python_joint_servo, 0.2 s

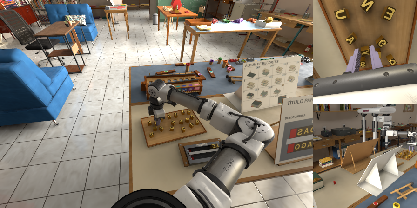R joints 64 88 -93 109 87 -87 -55, 711 -80 41, 1 0 -100, -99 -17 -1, 24. Torso joints 611. Base. Head -8 43. Camera 252 -12 608, 72 -10 -69, -14 -99 0
arm.servo_j([1.120, 1.541, -1.620, 1.900, 1.519, -1.526, -0.961])
arm.gripper.move(0.024)
torso.move(0.611)
base.move(0.000, 0.000, 0.000)
head.move(-0.141, 0.755)

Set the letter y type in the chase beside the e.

arm.servo_j([1.120, 1.536, -1.625, 1.899, 1.513, -1.523, -0.963])
